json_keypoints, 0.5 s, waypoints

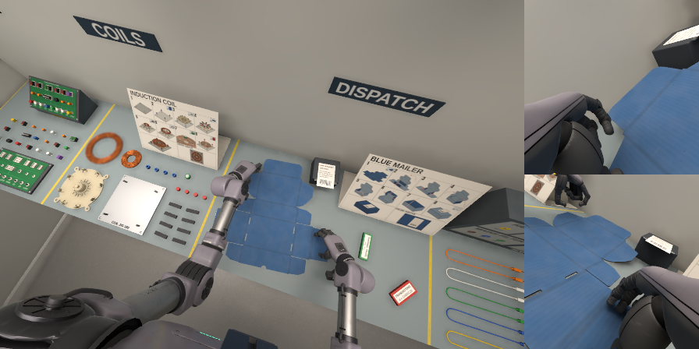R 313 -210 880, -4 26 -97, 94 34 5, 62, tips 14 8 124, 24 86 125, 5 85 125, -14 87 122, -36 86 109. L 522 148 920, 20 -14 -97, -94 26 -23, 27, tips 15 -16 108, 23 -71 109, 5 -44 75, -11 -40 66, -27 -38 60. Base. Camera 214 16 1788, 35 10 -93, 28 -96 0
{"right": {"points": [317.9, -240.9, 995.4, 274.4, -224.2, 877.4, 351.6, -195.8, 881.7], "thumb": [14.1, 8.2, 124.1], "index": [24.0, 85.8, 125.1], "middle": [5.0, 85.4, 124.8], "ring": [-14.4, 87.2, 121.8], "little": [-36.3, 86.4, 109.4]}, "left": {"points": [498.0, 164.5, 1036.7, 499.6, 154.1, 914.9, 543.5, 142.2, 925.4], "thumb": [15.0, -15.8, 108.0], "index": [23.2, -71.5, 108.6], "middle": [5.0, -43.6, 74.5], "ring": [-11.3, -40.2, 66.3], "little": [-27.0, -37.5, 59.7]}, "base": [0.0, 0.0, 0.000]}

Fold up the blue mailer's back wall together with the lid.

{"right": {"points": [314.3, -240.9, 979.1, 274.5, -219.5, 862.9, 337.9, -196.7, 864.9], "thumb": [15.3, 15.2, 125.2], "index": [23.8, 86.0, 125.1], "middle": [5.0, 85.6, 124.8], "ring": [-14.4, 86.2, 122.8], "little": [-36.2, 86.6, 109.4]}, "left": {"points": [562.6, 163.9, 994.9, 518.1, 158.3, 880.9, 564.6, 144.5, 873.9], "thumb": [14.9, -15.7, 107.8], "index": [23.2, -76.5, 109.7], "middle": [5.0, -43.2, 74.9], "ring": [-11.3, -40.9, 66.1], "little": [-27.0, -37.5, 60.2]}, "base": [0.0, 0.2, 0.000]}
